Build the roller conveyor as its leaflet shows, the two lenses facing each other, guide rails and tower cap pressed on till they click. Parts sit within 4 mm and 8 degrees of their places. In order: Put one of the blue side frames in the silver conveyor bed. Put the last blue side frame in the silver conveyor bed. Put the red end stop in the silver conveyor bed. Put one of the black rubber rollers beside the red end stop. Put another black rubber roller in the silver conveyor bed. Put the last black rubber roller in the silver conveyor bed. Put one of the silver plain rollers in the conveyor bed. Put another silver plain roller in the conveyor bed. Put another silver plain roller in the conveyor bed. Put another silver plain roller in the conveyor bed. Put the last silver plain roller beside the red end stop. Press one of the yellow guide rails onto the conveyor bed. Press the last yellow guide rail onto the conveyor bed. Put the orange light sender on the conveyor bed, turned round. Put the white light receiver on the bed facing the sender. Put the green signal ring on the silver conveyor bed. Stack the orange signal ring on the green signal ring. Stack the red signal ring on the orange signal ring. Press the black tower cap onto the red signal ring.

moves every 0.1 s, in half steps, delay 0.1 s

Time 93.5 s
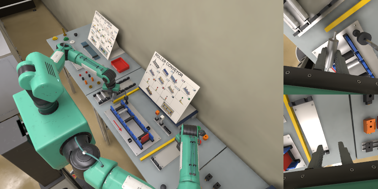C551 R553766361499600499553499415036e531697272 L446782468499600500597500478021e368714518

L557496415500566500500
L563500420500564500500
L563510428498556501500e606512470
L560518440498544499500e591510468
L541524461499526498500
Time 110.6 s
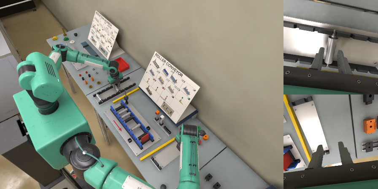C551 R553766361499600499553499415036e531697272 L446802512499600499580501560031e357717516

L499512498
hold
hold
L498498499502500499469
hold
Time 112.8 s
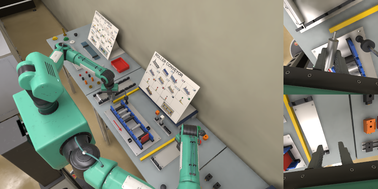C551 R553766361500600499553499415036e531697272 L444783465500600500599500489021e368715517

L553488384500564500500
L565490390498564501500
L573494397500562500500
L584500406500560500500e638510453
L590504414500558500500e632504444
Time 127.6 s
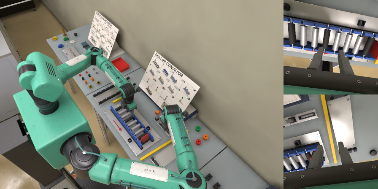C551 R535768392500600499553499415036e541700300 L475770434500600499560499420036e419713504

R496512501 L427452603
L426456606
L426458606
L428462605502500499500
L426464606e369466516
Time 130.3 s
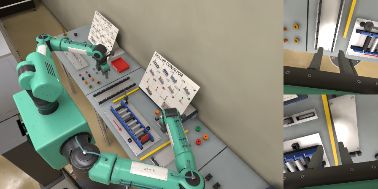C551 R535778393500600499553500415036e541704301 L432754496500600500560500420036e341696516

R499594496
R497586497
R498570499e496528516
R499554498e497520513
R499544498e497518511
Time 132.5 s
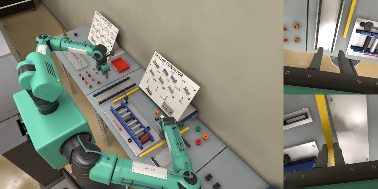C551 R534793392500600500549500413014e540713304 L432754496500600500560500420036e341696516

R458402514500550500500e508466508
R442412523498556501500e510472528
R425430536498560501500e510486549
R413446547500564500500e508496566
R408464559500566500500e506504588
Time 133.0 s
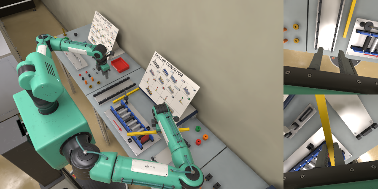C551 R518770400500600500496500400014e542706311 L432754496500600500560500420036e341696516

R407480570500566500500
R413496581500566500500
R420506587501566502500
R428518593501566502500
R439526594502564499500
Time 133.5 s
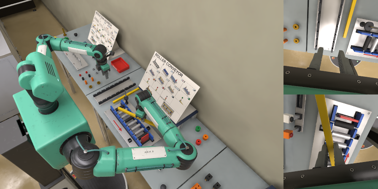C551 R496770421499600499441499419014e540712339 L432754497500600500560500420036e341696516

R452536588502554499500e465532599
R467542576502540499500e468528578
R482540549502522499500
R494532522502510499500
R499516504
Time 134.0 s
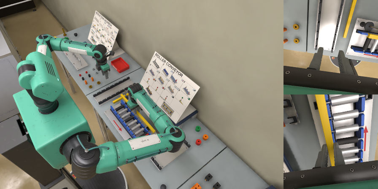C551 R488779438500600499419500441014e533719357 L432754497500600500560500420036e341696516

hold
hold
R501498498
R499500496
R495504491
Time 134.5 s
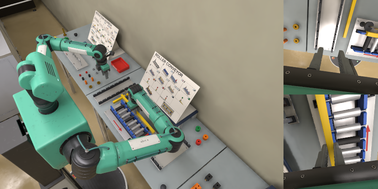C551 R488780439500600500419500441014e532719357 L432754497500600500560500420036e341696516

R490512486
R492526486
R495538491
R496536495
R499528496
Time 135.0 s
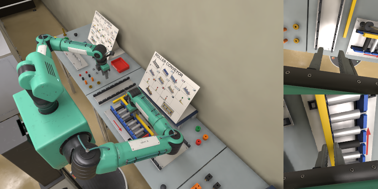C551 R487787437500600500419500441014e532722356 L432754496500600500560500420036e341696516

R499520498
R499516498
hold
R501502496
hold
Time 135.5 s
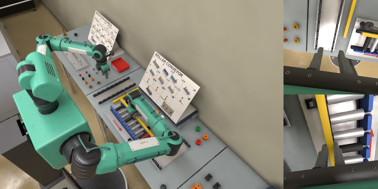C551 R487791437499600500419500441014e531725355 L432754496500600500560500420036e341696516

hold
R499508496
R499514496
R499520496
R501524496
R501524496
hold
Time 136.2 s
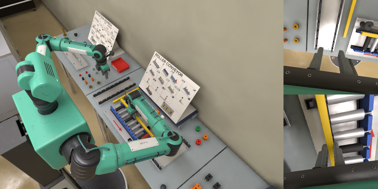C551 R487791437500600500419500441014e531725355 L432754496500600500560500420036e341696516

R499514496
R499504496
R499498496
R499494496
hold
R499492496
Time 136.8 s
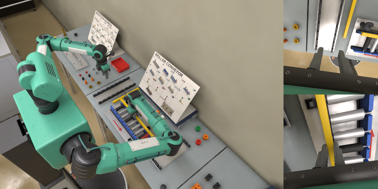C551 R487791437500600500419500441014e531726355 L432754497500600500560500420036e341696516

hold
hold
hold
hold
R499492498
hold
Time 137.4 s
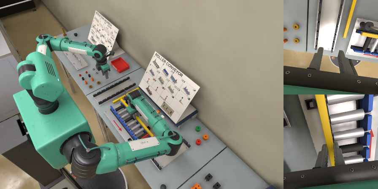C551 R487791437500600500419500441014e531725355 L432754497500600500560500420036e341696516

hold
hold
R499498496
R499502496
R499502496
hold
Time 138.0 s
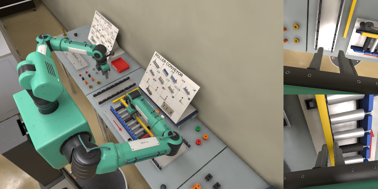C551 R487791437500600500419500441014e531726355 L432754497500600500560500420036e341696516

hold
R499498496500500500511
hold
hold
hold
R501492498 L506500498
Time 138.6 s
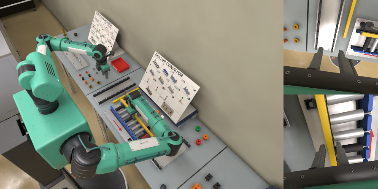C551 R486791437500600500419500441025e531726355 L432754497500600500560500420036e341696516

R501478498 L517500501
R508456492500500500513e510472499 L538502508
R519436480 L561506518
R543428461500504500500 L584510524
R568426439500508500500 L604512529e601508513
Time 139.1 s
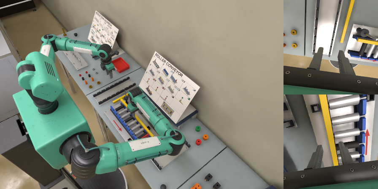C551 R491779433500600500418500442038e535719351 L444756501500600499560500420036e353698519

R587432424500510500500 L612514531
R591440416498510501500 L614516530
R593446416498510501500 L612522531
R595450415500510500500e516460394 L611528533502500499500
R597454415500510500500 L602534532
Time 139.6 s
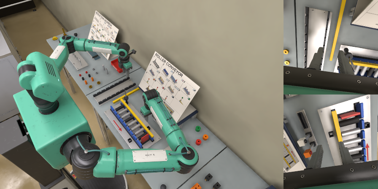C551 R512765415500600500414500449038e541710329 L471761508499600499560500420036e375701519

R598456412500510500500 L586538526e588514481
R593458416498508499500 L561538516
R586464422498508499500 L532530510
R566472438 L509520504
R544480458 L499508502
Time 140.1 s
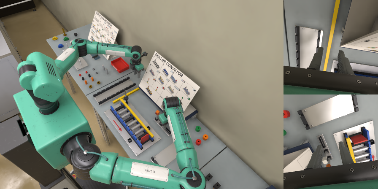C551 R538754393500600500410500456038e541701300 L488771513499600500560501420036e395705516

R523488479 L498502501
hold
R501498498
hold
hold
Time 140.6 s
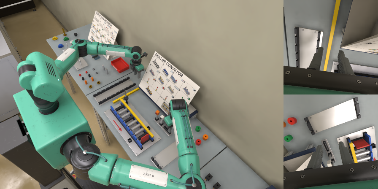C551 R541753390500600499410500456038e540701297 L488771514499600500560500420036e395705516

hold
hold
R496498501 L496496501
hold
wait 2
L492508492
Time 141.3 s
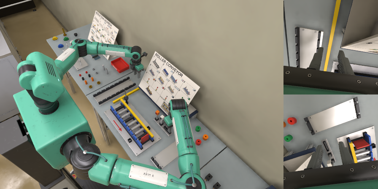C551 R541753390500600499410500456038e541701297 L487771514499600500560500420036e394705516

L483520484
L471542477
L465562472
L470586473
L478596481e500540492
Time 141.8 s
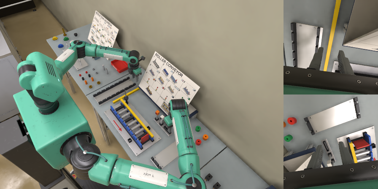C551 R541753390500600499410500456038e541701297 L483779510499600500560501420036e390709516

L488594487e507536490
L495578495
L498562499
L498548499
L498534499
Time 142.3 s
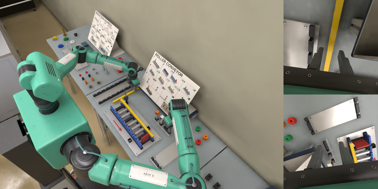C551 R541753390500600499410500456038e541701297 L480802507499600500560501420036e391718514

L498524499
L498512499
hold
L500498500
L500498500500500500464
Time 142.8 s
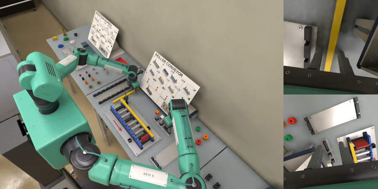C551 R541753390500600499410500456038e541701297 L480807507499600500560500420036e391721513

hold
hold
L498498499
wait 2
L498484499
L498466499
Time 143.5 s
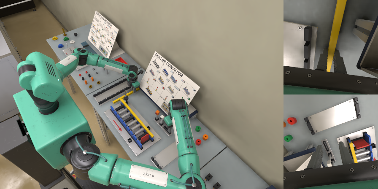C551 R541753390500600499410500456038e541701297 L480807507499600500560501420014e392721513

L491442496
L478426494e475466515
L450414485e454456521
L425408475e427454522
L407410464e418456519
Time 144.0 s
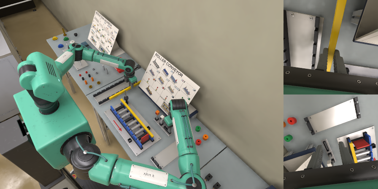C551 R541753390500600499410500456038e541701297 L473791505499600500560501420014e385714516

L402416453498502501500
L406422439499508502500
L415426426499516502500
R499500498 L431428411499536502500
L449434398499554502500
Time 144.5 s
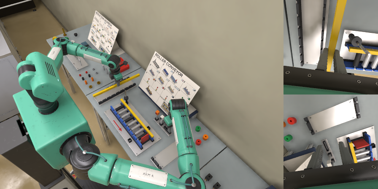C551 R541753390500600499410500456038e541701297 L451770491500600500553501415014e364705519

L474442385498566501500e532484502
L498450376498568501500e569484503
L523462373499570502500
L539472373501570502500
L552486375498570501500
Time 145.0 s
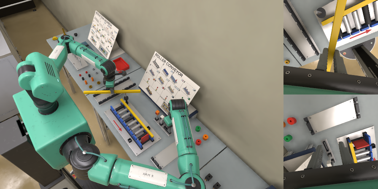C551 R541753390500600499410500456038e541701297 L449757461499600500497500400014e374700520

L558498382498568501500
L563518391498566499500e637514455
L562534404499564498500
L553554423499560498500
L542568443499552498500
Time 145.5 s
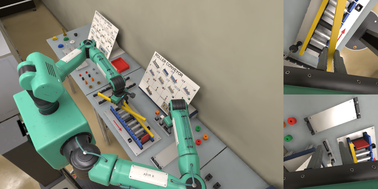C551 R541753390500600499410500456038e541701297 L466763431499600500437499423014e414705508

L529580463499542498500
L516582477499530498500
L506568490499518498500
L501546498
L500520500
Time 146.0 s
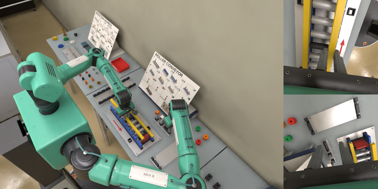C551 R541753390500600499410500456038e541701297 L471780425499600500420500440014e420715502

hold
L496500501
hold
hold
hold
hold
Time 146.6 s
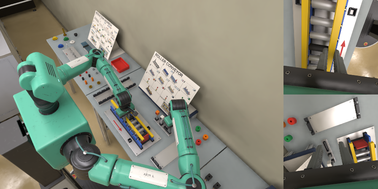C551 R541753390500600499410500456038e541701297 L471782425500600500420500440014e420716502

L499498502
hold
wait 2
L489502491
L481510485
L481526485e503510495
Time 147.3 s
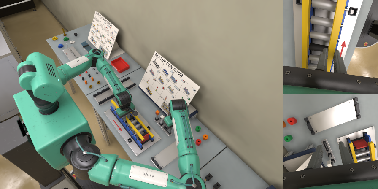C551 R541753390500600499410500456038e541701297 L471782425500600500420500440014e420716502

L487536489e499516496
L493536496
L496530499
L498524501
L496518499
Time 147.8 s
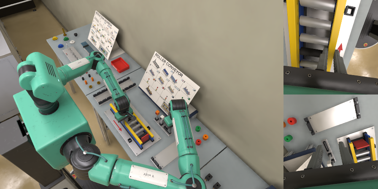C551 R541753390500600499410500456038e541701297 L468790422499600500420500440014e420720501

L496514499
hold
hold
L496494501
L496476501
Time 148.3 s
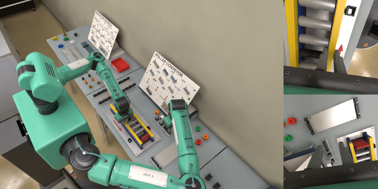C551 R541753390500600499410500456038e541701297 L468791422500600500420500440014e420721501

L498456501
L500448500
L505460505
L513476509
hold
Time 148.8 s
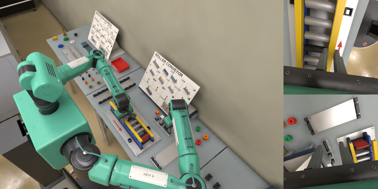C551 R541753390500600499410500456038e541701297 L469782423500600500420500440014e421717502

hold
L498498501
hold
L496498499
L490506494
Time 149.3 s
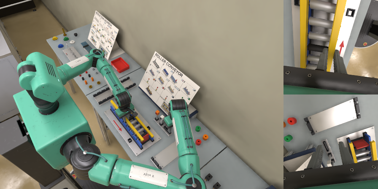C551 R541753390500600499410500456038e541701297 L471781424500600500420500440014e421716502

L483514490
L485528492
L490536494498500501500
L495536497
L496528501
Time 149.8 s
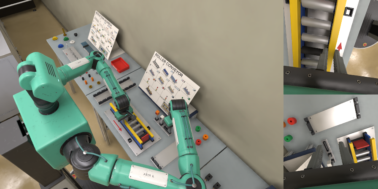C551 R541753390500600499410500456038e541701297 L468788422499600499420499440014e420720501

L496522501e499506498
L498518501
L498508501
hold
hold
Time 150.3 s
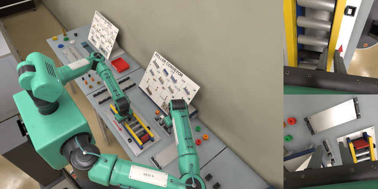C551 R541753390500600499410500456038e541701297 L468792422499600499420499440014e420721501

L498508501
L498514501
L498520501
L498524501
L498524501
L498522501
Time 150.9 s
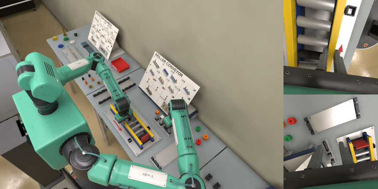C551 R541753390500600499410500456038e541701297 L468792422499600499420499440014e420721500

L498514501
L498504501
L498498499
L498494499
hold
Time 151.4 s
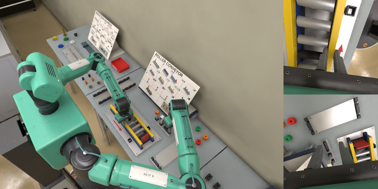C551 R541753390500600499410500456038e541701297 L468792422499600499420499440014e420722501

hold
hold
hold
L498494501500500500511
hold
hold
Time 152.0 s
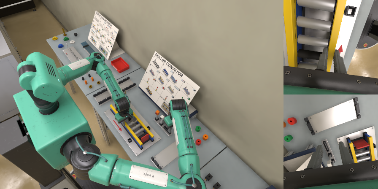C551 R541753390500600499410500456038e541701297 L469791422499600499420499440025e420721501

hold
R497498503500502500500 L496498501
R494500514500504500500 L496486501
R487502529500508500500 L496470501499498498513
R479506550500524500500 L494450510499488498500
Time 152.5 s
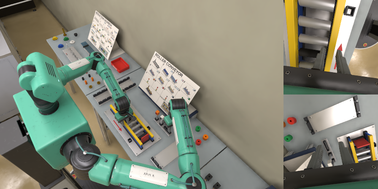C551 R541753392500600500409500458038e541701298 L468789422499600499420499440025e420721501

R473510568502542499500e511506568 L493436521500474500500
R468512580501556498500 L488436532500456500500
R470512579499566498500 L485444544500440500500
R468516580500568500500 L484452552500432500500e453476532
R468516580502568499500 L483456557501430502500
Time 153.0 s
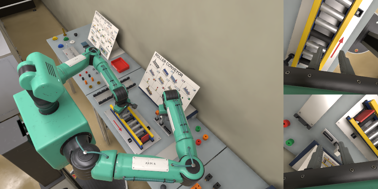C551 R534757410500600499400500501038e543703315 L466775430500600499446499416038e415715506

R468518580502570499500 L482460561501430502500
R472518577502570499500 L480464564500432500500
R471524575500568500500e487520579 L479468566500432500500
R471526575500568500500e483518580 L479472566500430500500
R473532568501560498500e481522572 L481476566500430500500
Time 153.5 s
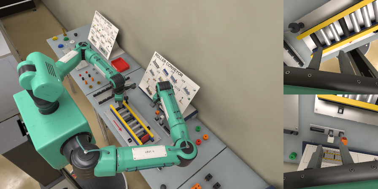C551 R526763432500600499423500564038e540709340 L461765448500600499513499401038e396709515

R476536556501550498500e479528560 L482482567500432500500
R485536535502530499500e484524540 L483490565501440502500
R493530519502514499500 L483502559501450502500
R497518505502504499500 L487514537502468499500
L493522519502484499500
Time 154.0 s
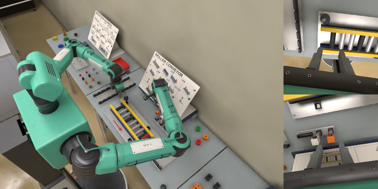C551 R523772442501600500442500581038e536714349 L457764464500600499558499418038e381708518

L497516505
hold
hold
L499498498
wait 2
R501498496 L501498496
hold
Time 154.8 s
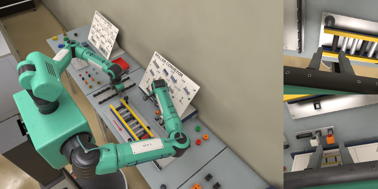C551 R523772441501600500441500581038e536714349 L457766465499600499559500420038e380709518

hold
L499498496
R499498498
hold
R499504498
R501516498
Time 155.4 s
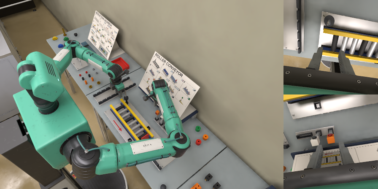C551 R523772441501600500441500581038e537715349 L457766465499600499559500420038e381709518

R501532498
R500546500
R498550501
R498546499
R499534498
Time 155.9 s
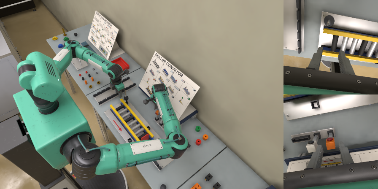C551 R523782442500600500441500581038e535719349 L457766465499600499559500420038e381709518

R499528496
R499518496
hold
hold
R499498498500500500462
